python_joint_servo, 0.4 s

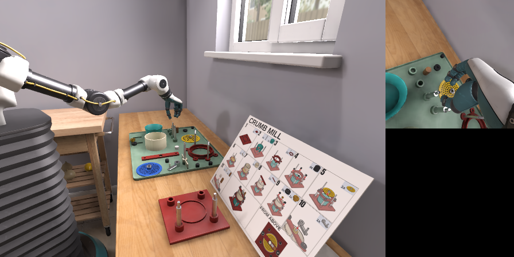R joints 55 -3 51 -4 -68 2, 709 -198 140, 0 0 -100, 100 0 0, 30, tips 15 25 124, 23 69 125, 6 69 125, -10 40 66, -22 39 60. Torso joints 370. Base. Camera -41 -1016 490, 70 62 -36, 67 -74 1
arm.servo_j([0.956, -0.059, 0.894, -0.065, -1.180, 0.042])
arm.gripper.move(0.030)
arm.move_thumb(0.015, 0.025, 0.124)
arm.move_index(0.023, 0.069, 0.125)
arm.move_middle(0.006, 0.069, 0.125)
arm.move_ring(-0.010, 0.040, 0.066)
arm.move_little(-0.022, 0.039, 0.060)
torso.move(0.370)
base.move(0.000, 0.000, 0.000)

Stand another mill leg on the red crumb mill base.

arm.servo_j([0.911, -0.056, 0.802, -0.061, -1.044, 0.038])
arm.gripper.move(0.029)
arm.move_index(0.023, 0.070, 0.125)
arm.move_middle(0.006, 0.070, 0.125)
arm.move_little(-0.022, 0.039, 0.059)
